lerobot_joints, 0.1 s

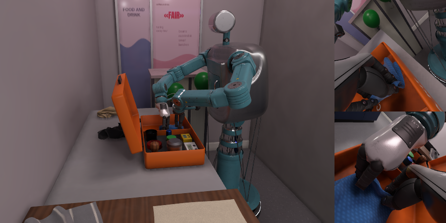R joints 76 -11 -85 57 84 -52 -28, 457 197 839, -1 0 -100, 1 100 0, 1, tips 16 34 125, 23 49 125, 4 50 126. L joints 66 64 -78 115 97 -53 -50, 383 197 839, 0 0 -100, 1 100 0, 0, tips 14 -36 125, 21 -51 126, 4 -51 126. Torso joints 277. Base. Camera 621 1407 1340, -13 -94 -31, -99 14 0
{"right_j1.pos": 76.4, "right_j2.pos": -11.2, "right_j3.pos": -85.1, "right_j4.pos": 56.7, "right_j5.pos": 83.6, "right_j6.pos": -51.9, "right_j7.pos": -28.2, "right_grip.pos": 1, "right_thumb_x.pos": 15.7, "right_thumb_y.pos": 34.0, "right_thumb_z.pos": 125.4, "right_index_x.pos": 22.6, "right_index_y.pos": 49.4, "right_index_z.pos": 125.4, "right_middle_x.pos": 3.6, "right_middle_y.pos": 50.2, "right_middle_z.pos": 125.6, "left_j1.pos": 65.5, "left_j2.pos": 63.9, "left_j3.pos": -78.2, "left_j4.pos": 115.4, "left_j5.pos": 97.2, "left_j6.pos": -52.8, "left_j7.pos": -50.5, "left_grip.pos": 0, "left_thumb_x.pos": 13.6, "left_thumb_y.pos": -35.8, "left_thumb_z.pos": 125.3, "left_index_x.pos": 20.8, "left_index_y.pos": -50.6, "left_index_z.pos": 125.7, "left_middle_x.pos": 4.0, "left_middle_y.pos": -51.1, "left_middle_z.pos": 125.9, "t1.pos": 276.7, "forward.pos": 0.0, "left.pos": 0.0, "turn_left.pos": 0.0}

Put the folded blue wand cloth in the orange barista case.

{"right_j1.pos": 75.6, "right_j2.pos": -13.7, "right_j3.pos": -85.0, "right_j4.pos": 52.7, "right_j5.pos": 83.6, "right_j6.pos": -51.3, "right_j7.pos": -30.0, "right_grip.pos": 0, "right_thumb_x.pos": 15.7, "right_thumb_y.pos": 49.7, "right_thumb_z.pos": 120.4, "right_index_x.pos": 20.6, "right_index_y.pos": 40.3, "right_index_z.pos": 122.3, "right_middle_x.pos": 4.0, "right_middle_y.pos": 46.3, "right_middle_z.pos": 123.8, "left_j1.pos": 64.5, "left_j2.pos": 64.7, "left_j3.pos": -78.1, "left_j4.pos": 114.2, "left_j5.pos": 98.3, "left_j6.pos": -52.5, "left_j7.pos": -53.2, "left_grip.pos": 0, "left_thumb_x.pos": 15.7, "left_thumb_y.pos": -51.8, "left_thumb_z.pos": 120.4, "left_index_x.pos": 20.2, "left_index_y.pos": -42.3, "left_index_z.pos": 122.9, "left_middle_x.pos": 4.4, "left_middle_y.pos": -46.3, "left_middle_z.pos": 123.7, "t1.pos": 276.7, "forward.pos": 0.0, "left.pos": 0.3, "turn_left.pos": 0.0}
